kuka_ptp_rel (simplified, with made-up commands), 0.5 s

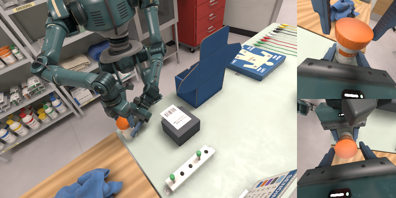R joints 70 24 -78 72 -109 88 -80, 543 -128 908, 0 0 -100, 80 60 0, 77. L joints 25 -6 -32 62 59 -36 121, 544 -131 836, 44 -80 -41, -88 -48 0, 57. Torso joints 455. Base. Camera 993 -72 1414, -71 11 -70, 34 92 -20

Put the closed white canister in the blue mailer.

R: PTP_REL {A1 2.09, A2 0.39, A3 -3.55, A4 0.03, A5 2.76, A6 -1.96, A7 -55.27}
L: PTP_REL {A1 0.00, A2 -0.01, A3 0.00, A4 -0.07, A5 0.07, A6 0.03, A7 -0.09}
L: GRIP(48.8)
